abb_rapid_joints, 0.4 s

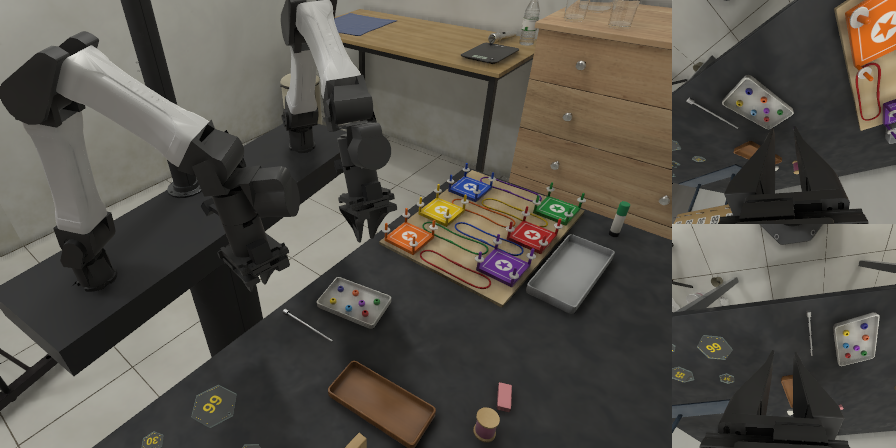R joints 25 8 117 44 96 43, 334 -161 121, 21 -1 -98, 32 94 6, 24. L joints 35 27 93 37 92 3, 419 52 120, 34 -19 -92, 53 85 2, 24. Camera 825 -553 694, -49 63 -60, 81 59 -5
T_ROB_R: MoveAbsJ [24.5,8.2,116.8,44.1,95.7,43.3], vmax, fine, tool0;
T_ROB_R: g_MoveTo 24.0;
T_ROB_L: MoveAbsJ [35.2,27.2,93.2,36.8,92.2,2.8], vmax, fine, tool0;
T_ROB_L: g_MoveTo 23.6;

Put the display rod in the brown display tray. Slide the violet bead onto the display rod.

T_ROB_R: MoveAbsJ [30.1,17.8,117.4,32.8,99.1,32.7], vmax, fine, tool0;
T_ROB_L: MoveAbsJ [39.0,43.8,76.7,37.9,92.0,-0.6], vmax, fine, tool0;
